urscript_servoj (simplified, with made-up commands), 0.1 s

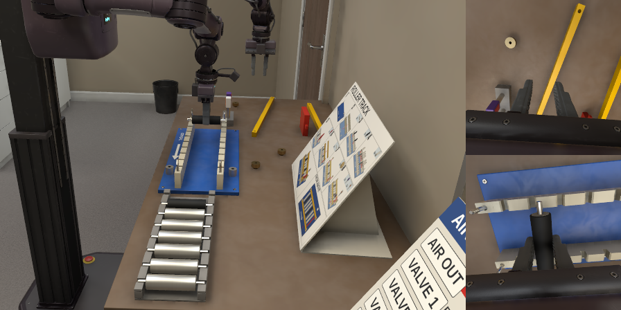R joints 88 2 -108 89 -72 -2 -4, 407 52 75, 0 -1 -100, 0 -100 1, 27. L joints 104 42 -129 63 -68 23 22, 584 399 143, 0 0 -100, 100 0 0, 32. Torso joints 830. Base. Camera 492 -1306 573, 0 91 -42, 100 1 3
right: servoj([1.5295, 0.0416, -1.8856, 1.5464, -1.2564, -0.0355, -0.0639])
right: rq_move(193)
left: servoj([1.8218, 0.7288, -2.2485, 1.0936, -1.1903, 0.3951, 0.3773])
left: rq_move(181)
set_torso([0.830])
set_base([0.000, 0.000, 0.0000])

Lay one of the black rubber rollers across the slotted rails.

right: servoj([1.5153, 0.0077, -1.8869, 1.5019, -1.2458, -0.0329, -0.0729])
right: rq_move(255)
left: servoj([1.8224, 0.7277, -2.2477, 1.0957, -1.1913, 0.3939, 0.3797])
